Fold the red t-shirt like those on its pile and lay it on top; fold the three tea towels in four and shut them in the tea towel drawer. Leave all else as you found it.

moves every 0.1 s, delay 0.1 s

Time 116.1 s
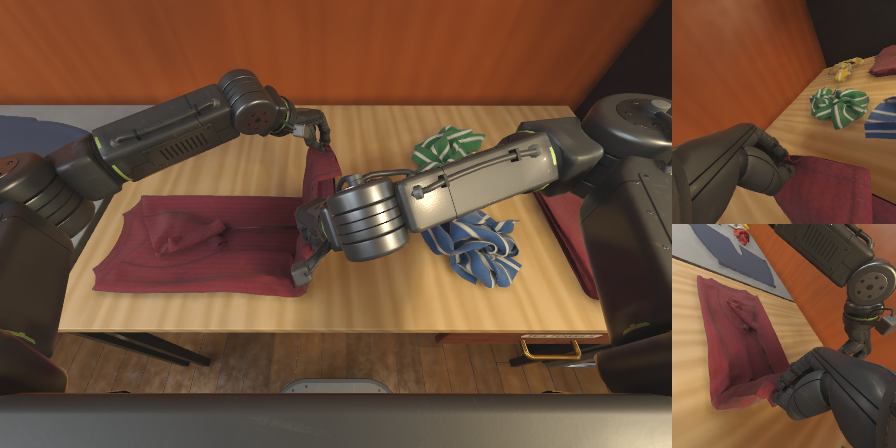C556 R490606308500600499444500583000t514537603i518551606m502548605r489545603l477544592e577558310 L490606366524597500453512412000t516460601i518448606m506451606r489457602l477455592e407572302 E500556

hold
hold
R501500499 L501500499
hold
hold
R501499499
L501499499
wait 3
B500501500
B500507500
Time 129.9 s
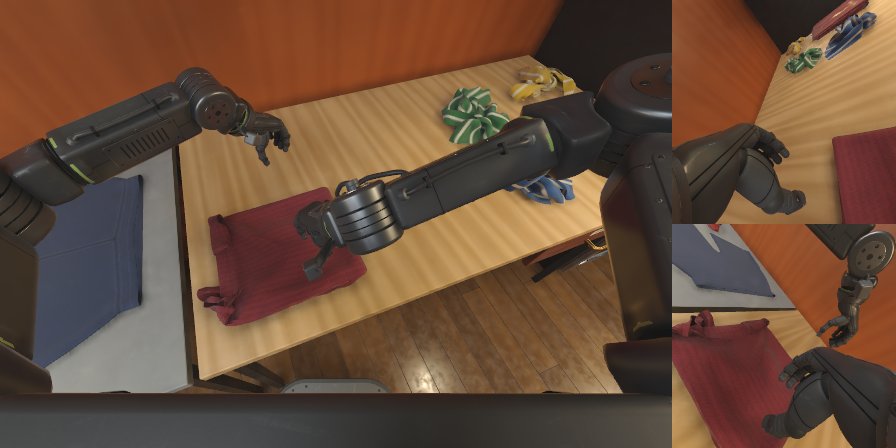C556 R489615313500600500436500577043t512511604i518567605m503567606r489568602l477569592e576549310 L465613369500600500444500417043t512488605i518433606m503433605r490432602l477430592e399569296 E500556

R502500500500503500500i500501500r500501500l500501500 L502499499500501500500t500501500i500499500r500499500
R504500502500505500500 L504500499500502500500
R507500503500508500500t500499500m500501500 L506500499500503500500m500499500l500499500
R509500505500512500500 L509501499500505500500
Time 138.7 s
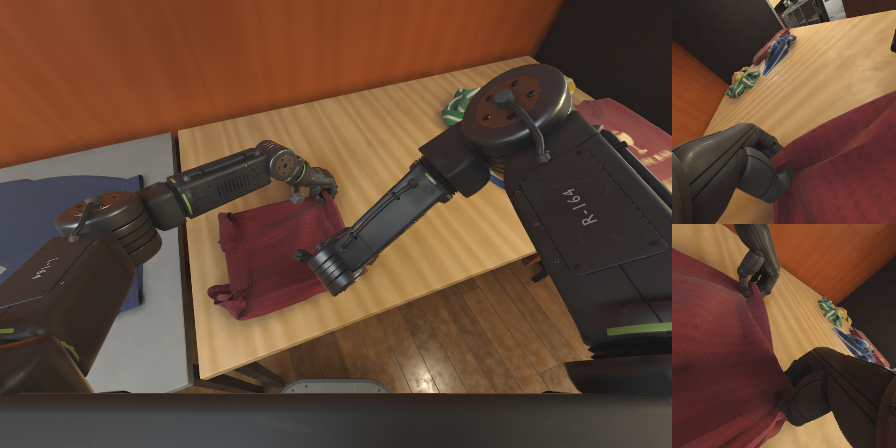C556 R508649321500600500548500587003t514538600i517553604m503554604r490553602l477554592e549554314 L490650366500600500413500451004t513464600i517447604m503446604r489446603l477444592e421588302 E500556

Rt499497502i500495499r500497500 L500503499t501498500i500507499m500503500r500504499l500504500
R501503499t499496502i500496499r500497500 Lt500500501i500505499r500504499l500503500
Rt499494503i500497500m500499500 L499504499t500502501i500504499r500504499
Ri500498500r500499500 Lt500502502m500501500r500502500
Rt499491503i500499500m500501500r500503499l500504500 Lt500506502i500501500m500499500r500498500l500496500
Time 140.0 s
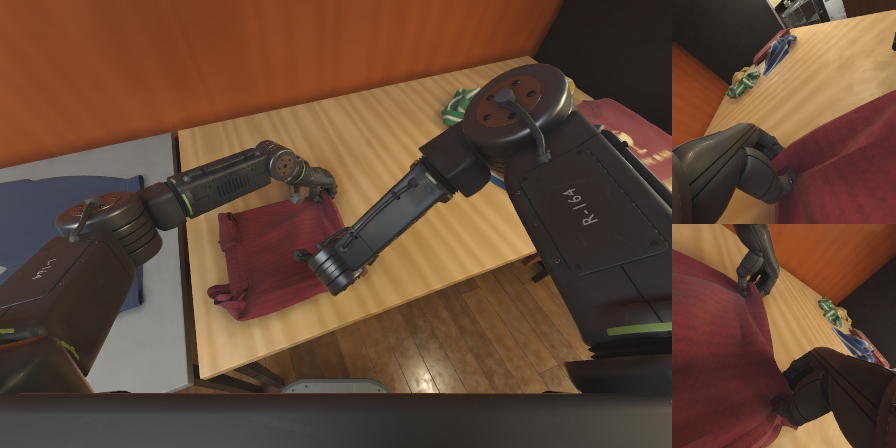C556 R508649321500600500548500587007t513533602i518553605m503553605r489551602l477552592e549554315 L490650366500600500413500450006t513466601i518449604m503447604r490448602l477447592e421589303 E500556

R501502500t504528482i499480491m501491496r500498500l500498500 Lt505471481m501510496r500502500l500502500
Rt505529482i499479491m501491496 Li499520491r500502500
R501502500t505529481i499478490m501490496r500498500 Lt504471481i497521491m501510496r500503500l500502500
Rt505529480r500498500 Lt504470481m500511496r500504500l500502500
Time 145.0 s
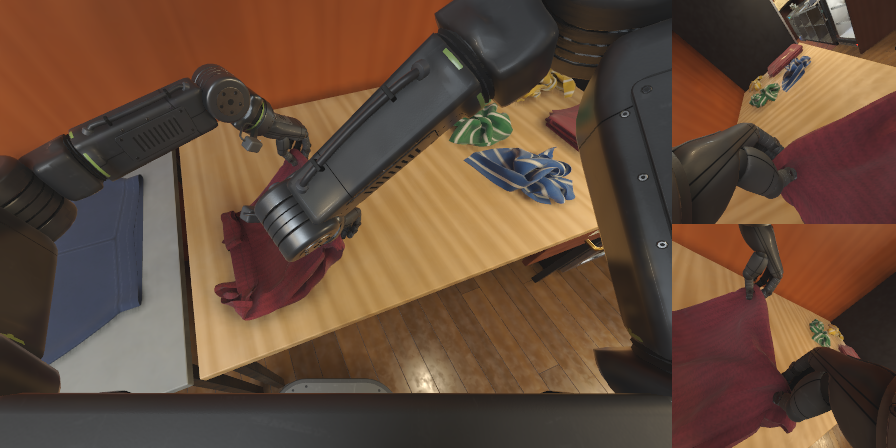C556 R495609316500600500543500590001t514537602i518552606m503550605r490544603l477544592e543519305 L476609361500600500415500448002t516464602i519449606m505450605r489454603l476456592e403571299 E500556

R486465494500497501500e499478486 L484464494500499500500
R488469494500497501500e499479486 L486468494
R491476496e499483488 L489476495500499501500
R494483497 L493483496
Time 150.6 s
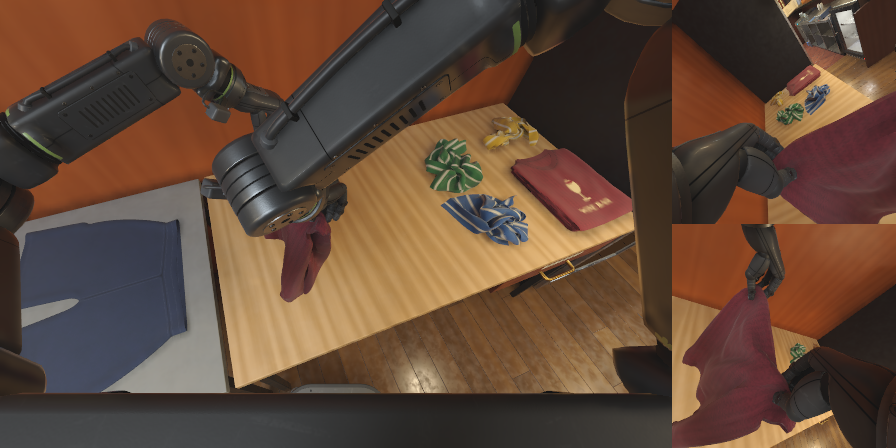C556 R490595315500600500538500593001t514537602i518552606m503550605r490544603l477544592e543508297 L469595359500600500416500445002t516464602i519449606m505450605r489454603l476456592e398564296 E500556

R510498509500494499500e508492495 L500498504500493500500
R513498512500492499500e513494497 L500498505500491500500
R515498515499491498500 L500498506500490501500
R517497518499490498500 L500497507500489501500
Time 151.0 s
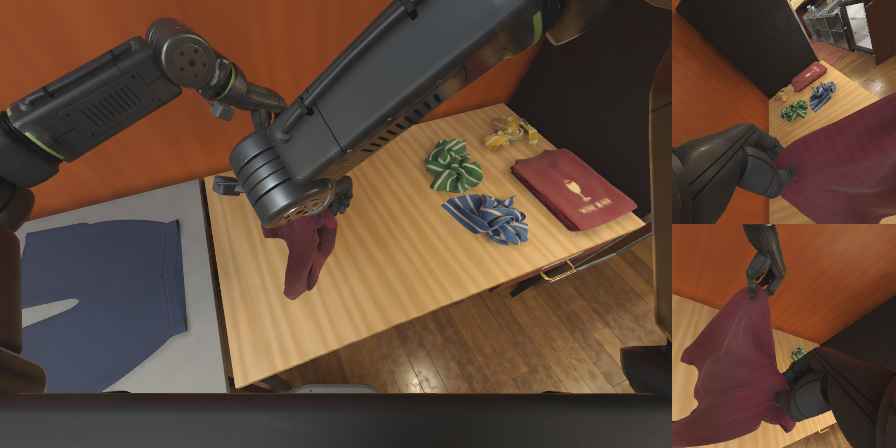C556 R493595318501600500532500595001t514537602i518552606m503550605r490544603l477544592e545506296 L469595361500600500420500440002t515464602i519449606m505450605r489454603l476456592e398563296 E500556

R518497520499489497500e528506506 L500497508500487501500
R520497523500487497500 L500497509501485500500
R521498525500485497500 L500497509501484500500
R522498527499485497500e536512506 L501497509501484500500
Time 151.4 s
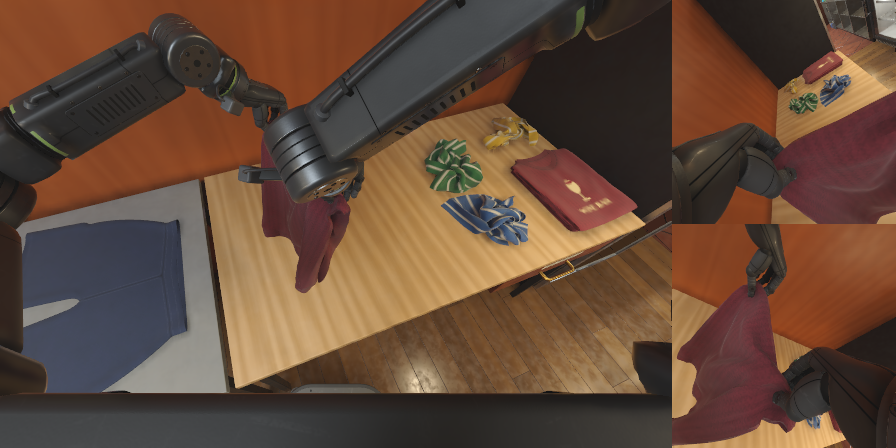C556 R498595324504600499521500598001t514537602i518552606m503550605r490544603l477544592e553507297 L468595364500600500429499429002t515464602i519449606m505450605r489454603l476456592e399562297 E500556

R522498528499484497500e535513505 L501497509500483500500
R522497530499484497500t505534477 L501497509500483500500
R521497531500484497500 L501497509500482500500
R521497531500485497500i498472487r500499500 L502497508500482500500
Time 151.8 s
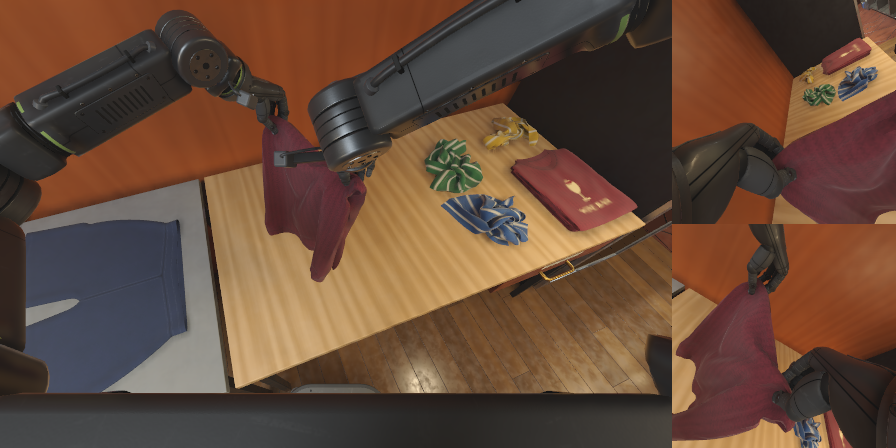C556 R504594334508600498503501600001t515538602i518552606m503550605r490544603l477544592e564510298 L468594367500600500443500418002t515464602i519449606m505450605r489454603l476456592e400562298 E500556

R520497531500485497500t504534476 L503497507500482500500
R519497531500484497500i498471486 L503497506500483501500
R519497532500484496500m502486494e521515502 L503497506501483501500
R518497532499484496500e521520504 L504497506501483501500
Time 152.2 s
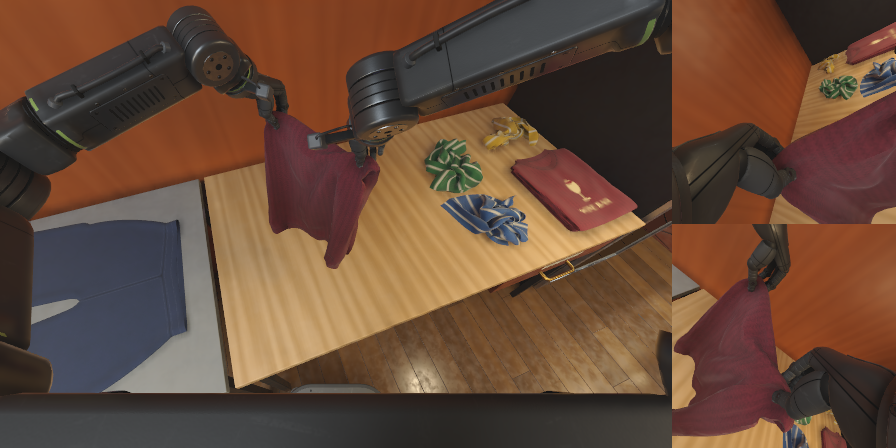C556 R510593344512599499486502599001t515538602i518553607m503550605r490543603l477544592e572513298 L469594370500600500460500408002t515464602i519449606m505450605r489454603l476456592e402561300 E500556

R517497533499485497500 L505497506500482500500e513491509
R517497533499484497500m499486493l500499500 L506496506500482500500e513484509
R516498533500484497500t503534475 L506496506500482500500e513480509
R515498533500484497500r500499500e505509503 L506496505500483500500e515479509
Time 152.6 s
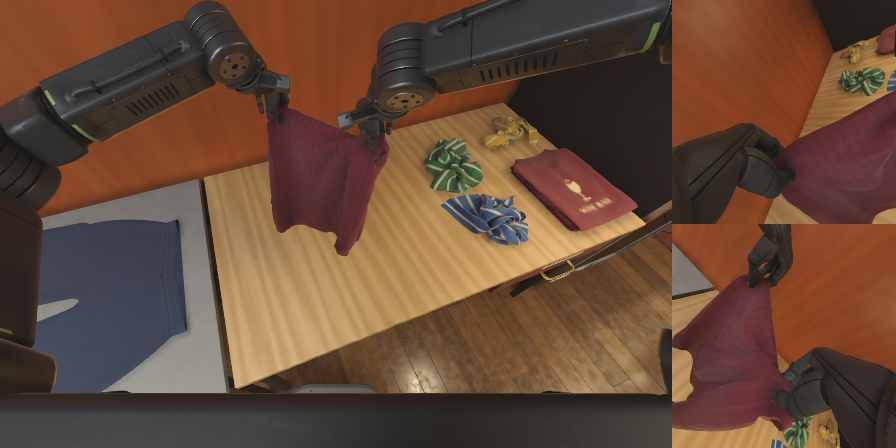C556 R516592355515599500469505595000t516538602i518553607m506549606r490543603l477544592e578518299 L470593372500600500479500402002t514464602i519449606m505450605r489454603l476456592e406558303 E500556

R514497533500484497500e504515507 L507497505500483500500e517479508
R513497533500484497500 L507497504500483500500e520479510
R513497533500484496500 L508497504501482500500e522479510
R513498534500485496500 L509497505501482500500e523478509
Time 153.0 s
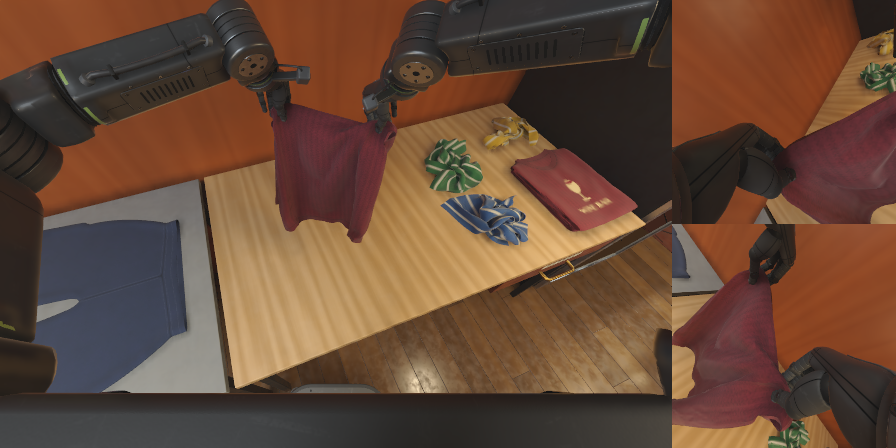C556 R520592366519598503453507588000t516538602i518553607m504549606r490542603l477543592e580522300 L472592374500600500497500400002t514464602i519449606m505450606r489454603l476456592e410552305 E500556

R512497534500484497500 L510497504500482500500e525480509
R511497534500484497500 L511497504500483500500e526480508
R510497533500484496500 L511497504500483501500e529481508
R509497533500484496500 L511496505500483501500e531481507
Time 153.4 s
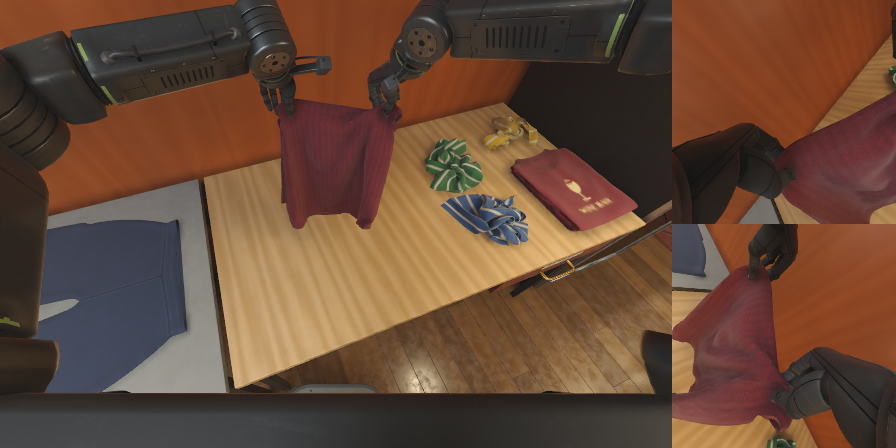C556 R524591377522597505439510578000t517538602i518553607m504549606r490542603l477543592e579529303 L475592376500600500517500401002t514464602i519449606m505450606r489454603l476456592e417545307 E500556

R508497532500485496500 L511496504500483500500e532482507
R507498531499485497500 L511497504500483500500e532483505
R506498528500486497500 L511497504500485500500e533485505
R505498525500487497500 L511497503501486500500e531489504
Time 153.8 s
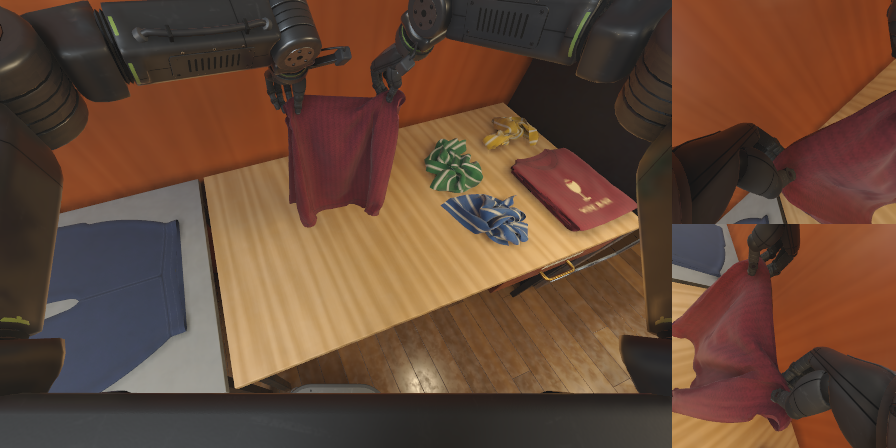C556 R527591389524597508427513567000t517538602i518553607m504548606r490542603l477543592e573536308 L479591378500600499535499406002t514464602i519449606m505450606r489454603l476456592e426539309 E500556

R504498522500489497500 L510497502501488500500e527492503
R503498518500490498500 L509497502500489500500e526495503
R502499515500492498500 L507498502500491500500e523496502
R502498513500493498500 L506498501500492501500e521497501
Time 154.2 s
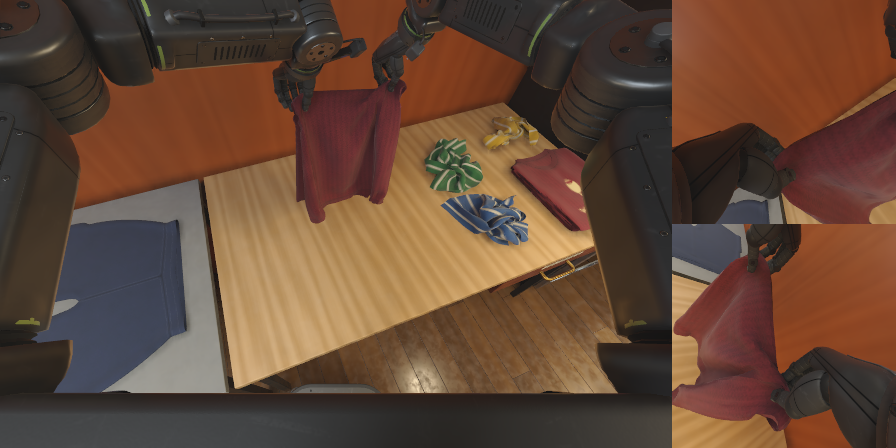C556 R528590397526596510419516557000t517538602i518553607m504548606r490542603l477543592e563542311 L482590379500600500548500412002t514464602i519449606m505450606r489454603l476456592e435535310 E500556

R501499508500495498500 L505498500500494501500e518497500
R500500502500496499500 L503498500500495500500e514497499
Re479508500 Le511496500
hold
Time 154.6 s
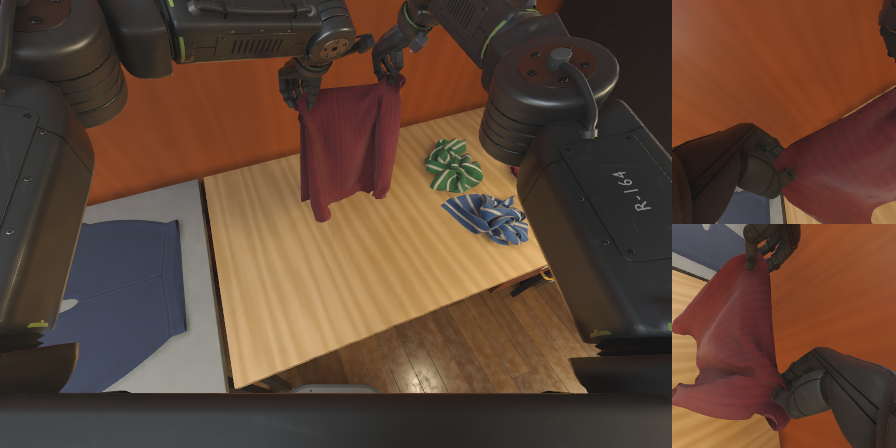C556 R528590402526596512415517551000t517538602i518553607m504548605r490542603l477543592e547548313 L484590380500600500555500416002t514464602i519449606m505450606r489454603l476456592e440533310 E500556

R503499495
L501499498
hold
hold
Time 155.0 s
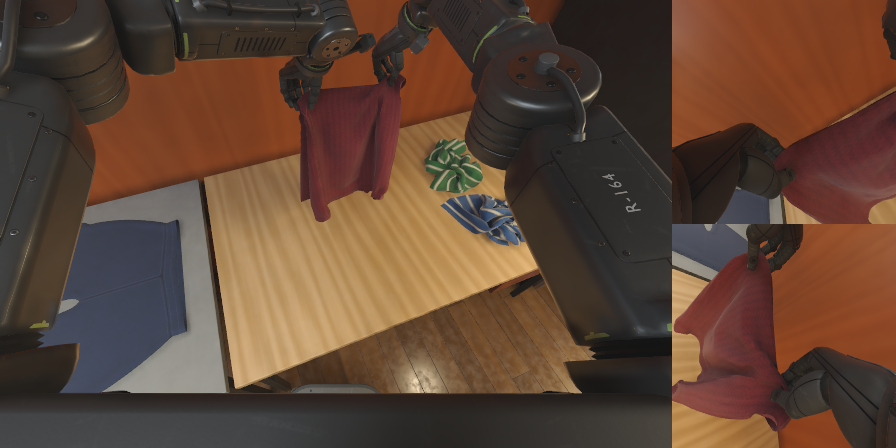C556 R529590402526596512415517550000t517538602i518553607m504548605r490542603l477543592e546549313 L484590380500600500556500417002t514464602i519449606m505450606r489454603l476456592e441532310 E500556

hold
hold
hold
hold
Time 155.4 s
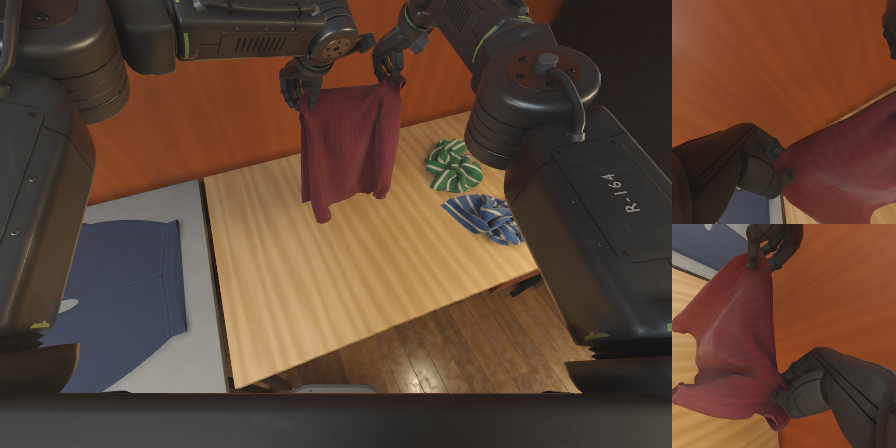C556 R529590402526596512415517550000t517538602i518553607m504548605r490542603l477543592e546549313 L485590380500600500556500417002t514464602i519449606m505450606r489454603l476456592e442532310 E500556

hold
hold
hold
B501497500
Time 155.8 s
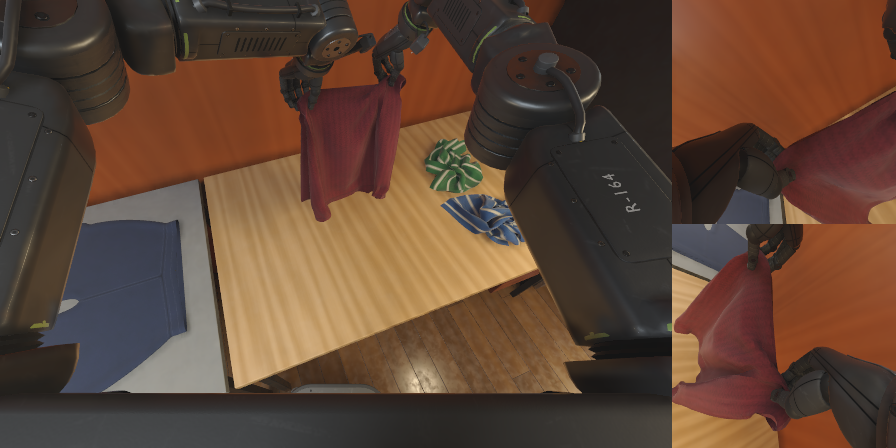C556 R529590402526596512415517550000t517538602i518553607m504548605r490542603l477543592e546549313 L485590380500600500556500417002t514464602i519449606m505450606r489454603l476456592e441532310 E500556

B504492499
B507487499
B509482498
B512476498
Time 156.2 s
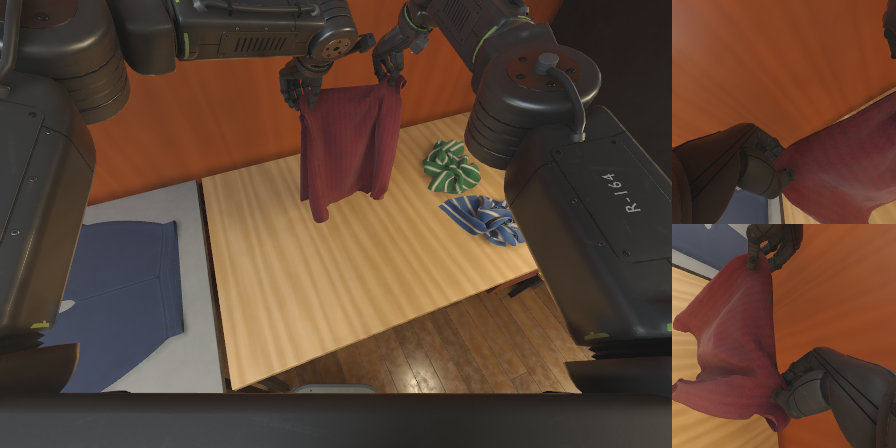C556 R529590402527596513415517550000t517538602i518553607m504548605r490542603l477543592e547549314 L485590381500600500556500417002t514464602i519449606m505450606r489454603l476456592e443532311 E500556

B515471497
B517466497
B518461496
B521457496
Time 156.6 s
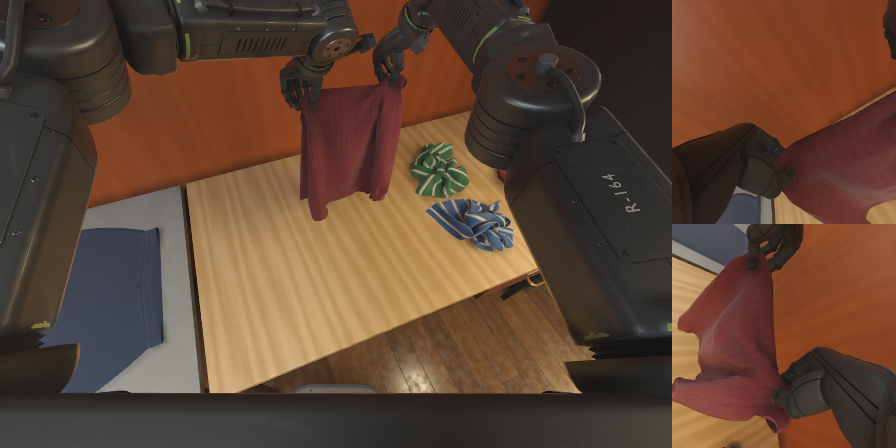C556 R529590402527596512415517550000t517538602i518553607m504548605r490542603l477543592e546549313 L485590381500600500556500417002t514464602i519449606m505450606r489454603l476456592e442532310 E500556

B523453496
B525450495
B526446495
B528443495
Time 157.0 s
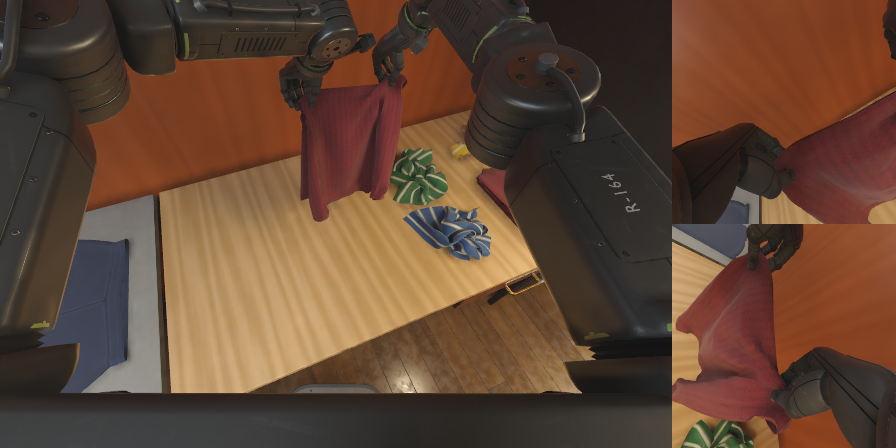C556 R529590402527596512415517550000t517538602i518553607m504548605r490542603l477543592e546549313 L485590381500600500556500417002t514464602i519449606m505450606r489454603l476456592e442532310 E500556

B529441495
B530439494
B531436494
B532435494
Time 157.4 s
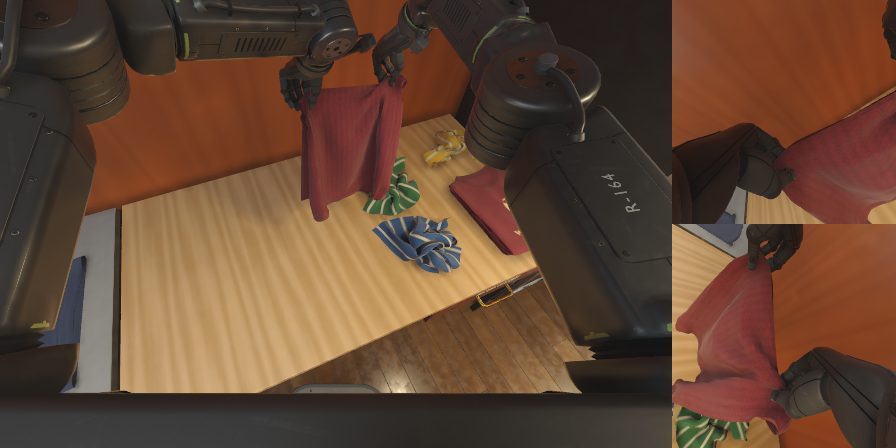C556 R529590402527596512415517550000t517538602i518553607m504548605r490542603l477543592e546549313 L485590381500600500556500417002t514464602i519449606m505450606r489454603l476456592e442532310 E500556

B532435494
B532434494
B532434494
B532435494
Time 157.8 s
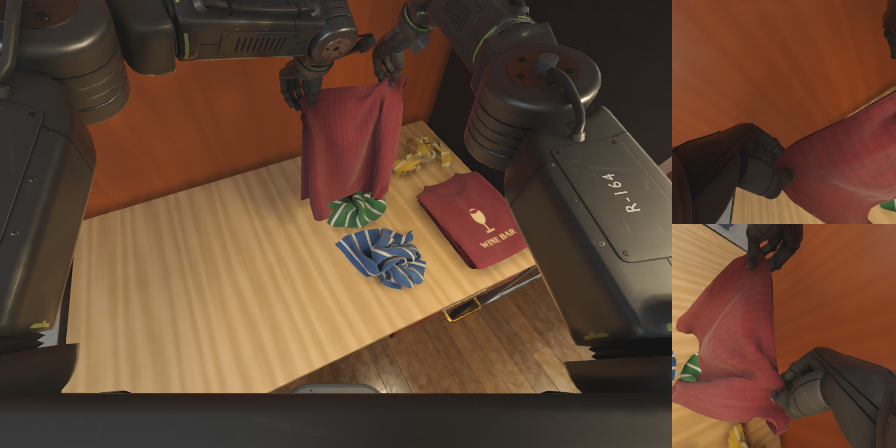C556 R529590402526596512415517550000t517538602i518553607m504548605r490542603l477543592e546549313 L485590380500600500556500417002t514464602i519449606m505450606r489454603l476456592e441532310 E500556

B532436494
B531438494
B530440494
R499499494 B528442494
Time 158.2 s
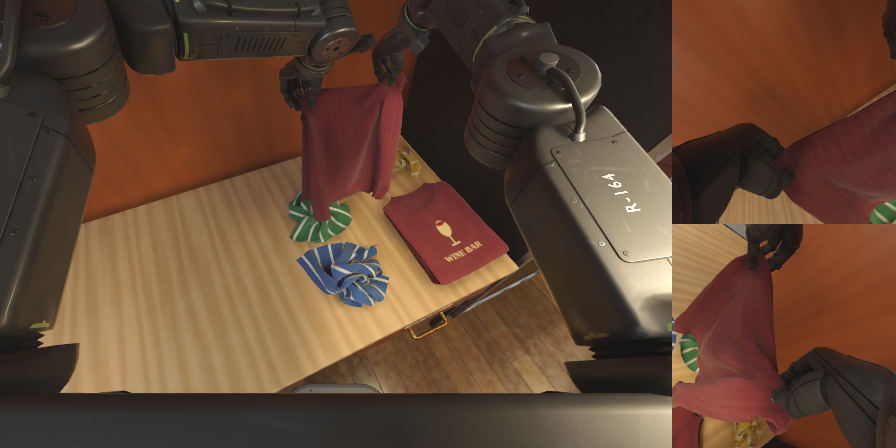C556 R529590402526596512415517550000t517538602i518553607m504548605r490542603l477543592e545549313 L484590380500600500556500417002t514464602i519449606m505450606r489454603l476456592e441532310 E500556

B527444495
B526448496
B524451496
B522455496
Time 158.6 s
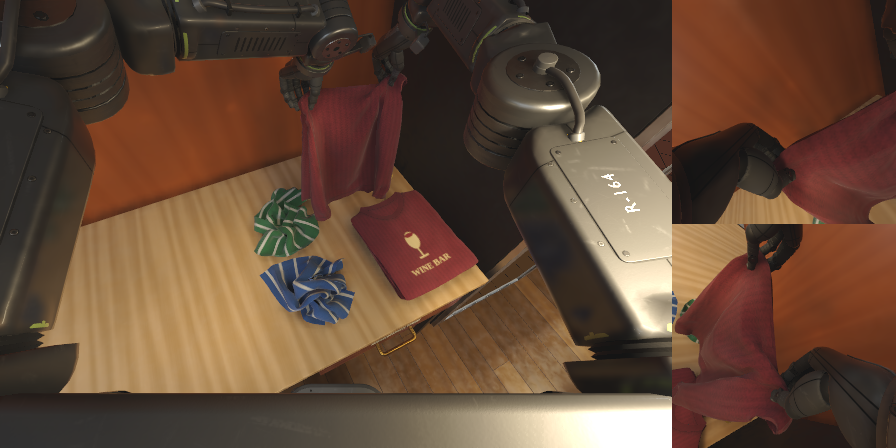C556 R529590402526596512415517550000t517538602i518553607m504548605r490542603l477543592e545549313 L484590380500600500556500417002t514464602i519449606m505450606r489454603l476456592e441532310 E500556

B520460496
B518464496
B515469497
B513474498
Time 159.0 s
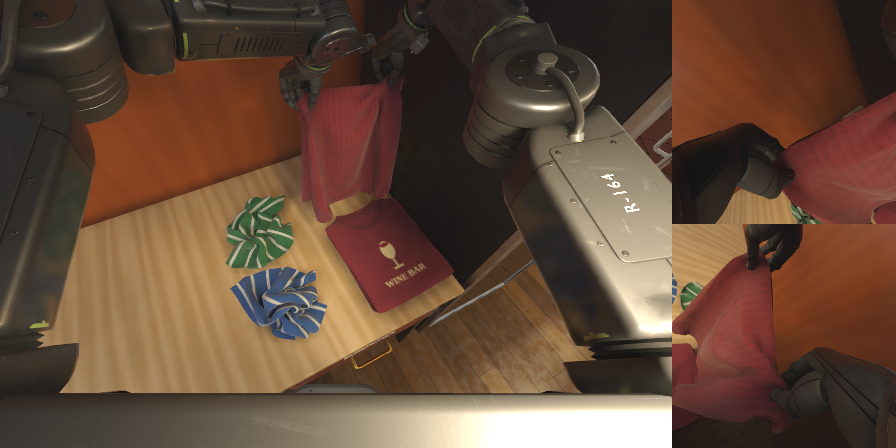C557 R529591402526596512415517550000t517538602i518553607m504548605r490542603l477543592e545549312 L484590380500600500556500417002t514464602i519449606m505450606r489454603l476456592e440532309 E500556

B510479498
B508484498
B505489499
hold
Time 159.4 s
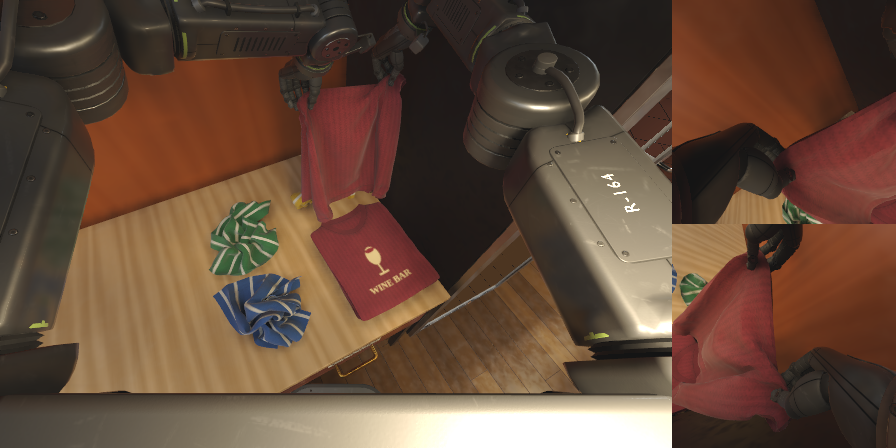C557 R528590402526596512415517550000t517538602i518553607m504548605r490542603l477543592e545549312 L484590380500600500556500417002t514464602i519449606m505450606r489454603l476456592e440532309 E500556

hold
hold
hold
hold
